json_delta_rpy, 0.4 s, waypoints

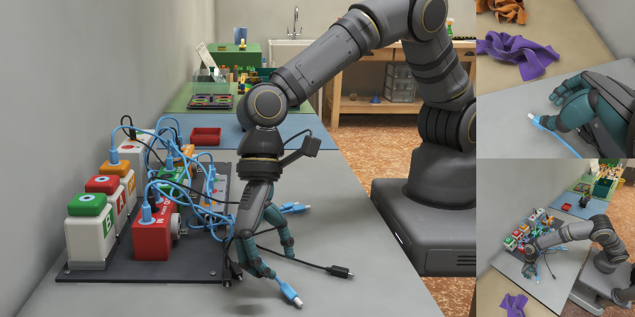R 423 319 73, -49 7 -87, 72 60 -35, 28, tips 13 19 104, 18 60 105, 4 60 105. Base. Camera 476 863 415, 0 -94 -33, -100 0 0

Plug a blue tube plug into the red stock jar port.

{"arm": {"position": {"x": -2.9, "y": -7.3, "z": -20.2}, "rotation": {"roll": -15.3, "pitch": -0.8, "yaw": -5.8}, "thumb": {"thumb_x": 0.1, "thumb_y": 1.4, "thumb_z": 0.0}, "index": {"index_x": 0.0, "index_y": -1.5, "index_z": 0.0}, "middle": {"middle_x": 0.0, "middle_y": -1.5, "middle_z": 0.0}}}
